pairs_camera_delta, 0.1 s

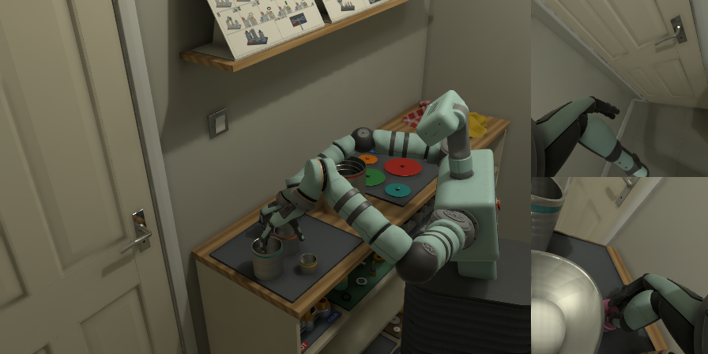R 14 183 1912, 1 88 48, -99 -7 15, 7, tips 13 28 104, 21 46 106, 5 49 105. L 42 162 1316, 6 86 50, 95 -21 24, 81, tips 13 10 103, 18 -89 104, 3 -90 105. Base. Camera 1168, -6 -86 -50

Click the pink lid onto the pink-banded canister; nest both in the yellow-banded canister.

R: position x=-1 y=+2 z=+2 rotation rx=+0.1 ry=+0.1 rz=-0.2 grip=-7 thumb thumb_x=+1 thumb_y=+14 thumb_z=-4 index index_x=-3 index_y=-9 index_z=-4 middle middle_x=+0 middle_y=-7 middle_z=-3 | L: position x=-2 y=+0 z=+1 rotation rx=+0.0 ry=+0.0 rz=-0.1 | base forward=+0 left=+0 turn_left=+0.0
